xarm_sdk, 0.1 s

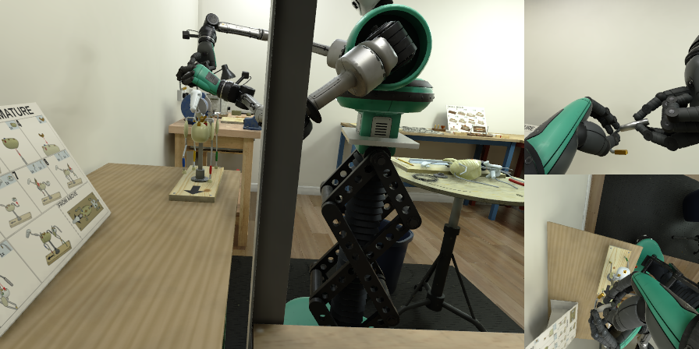R 602 -49 1214, 16 90 -40, -20 -36 -91, 4, tips 15 36 124, 24 56 125, 6 55 125, -10 43 56, -22 42 51. L 606 5 1188, 91 -34 -23, -39 -55 -74, 4, tips 15 -37 124, 24 -56 126, 6 -56 125, -10 -40 58, -22 -39 53. Base. Camera 177 1103 1190, 12 -96 -26, -99 -15 7
right.set_servo_cartesian([601.9, -49.4, 1214.3, -113.7, 7.2, -13.4])
right.set_gripper_position(35)
right.move_thumb(15.3, 36.4, 124.1)
right.move_index(24.3, 55.5, 125.1)
right.move_middle(5.8, 55.1, 125.4)
right.move_ring(-10.4, 43.3, 56.1)
right.move_little(-21.9, 41.6, 50.8)
left.set_servo_cartesian([606.4, 5.2, 1187.9, -106.9, -39.0, -99.5])
left.set_gripper_position(34)
left.move_thumb(15.2, -36.8, 124.0)
left.move_index(23.9, -55.8, 125.5)
left.move_middle(5.9, -55.5, 125.0)
left.move_ring(-9.7, -39.7, 58.0)
left.move_little(-21.6, -39.2, 53.0)
base.move(0.0, 0.0, 0.0)

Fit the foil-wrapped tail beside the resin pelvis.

right.set_servo_cartesian([601.9, -49.1, 1214.3, -113.7, 7.2, -13.4])
right.set_gripper_position(0)
right.move_thumb(18.3, 51.7, 118.9)
right.move_index(21.9, 45.1, 120.9)
right.move_middle(5.6, 50.0, 122.3)
right.move_ring(-10.6, 43.5, 56.0)
right.move_little(-21.5, 41.6, 50.8)
left.set_servo_cartesian([606.3, 5.1, 1187.9, -106.9, -39.0, -99.6])
left.set_gripper_position(74)
left.move_thumb(15.2, -34.4, 124.0)
left.move_index(23.8, -58.8, 125.5)
left.move_middle(5.9, -58.6, 124.9)
left.move_ring(-10.2, -40.6, 57.3)
left.move_little(-21.4, -39.1, 53.2)
